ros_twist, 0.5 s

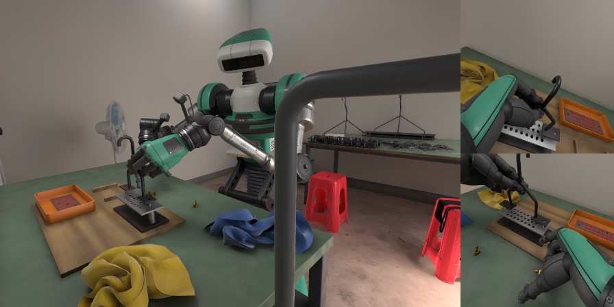R 534 -61 61, -6 52 -85, 99 10 -1, 72, tips 15 -12 123, 15 106 124, 6 44 75, -10 40 66, -21 39 60. L 651 35 143, 30 -80 -52, -94 -35 1, 0, tips 14 -41 124, 23 -48 125, 5 -48 125, -10 -43 56, -22 -42 51. Base. Camera 948 573 286, -77 -60 -21, -61 79 -4

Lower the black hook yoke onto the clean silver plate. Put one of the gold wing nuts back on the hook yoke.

right_twist: {linear: {x: 0.000, y: 0.000, z: 0.000}, angular: {x: 0.00, y: 0.00, z: 0.00}}
right_gripper: {position: 0.072}
right_thumb: {thumb_x: 0.000, thumb_y: 0.000, thumb_z: 0.000}
right_index: {index_x: 0.000, index_y: 0.000, index_z: 0.000}
right_middle: {middle_x: 0.000, middle_y: 0.000, middle_z: 0.000}
right_ring: {ring_x: 0.000, ring_y: 0.000, ring_z: 0.000}
right_little: {little_x: 0.000, little_y: 0.000, little_z: 0.000}
left_twist: {linear: {x: 0.002, y: 0.000, z: -0.014}, angular: {x: 0.00, y: 0.00, z: 0.00}}
left_gripper: {position: 0.000}
left_thumb: {thumb_x: 0.000, thumb_y: 0.000, thumb_z: 0.000}
left_index: {index_x: 0.000, index_y: 0.000, index_z: 0.000}
left_middle: {middle_x: 0.000, middle_y: 0.000, middle_z: 0.000}
left_ring: {ring_x: 0.000, ring_y: 0.000, ring_z: 0.000}
left_little: {little_x: 0.000, little_y: 0.000, little_z: 0.000}
cmd_vel: {linear: {x: 0.000, y: 0.000}, angular: {z: 0.000}}
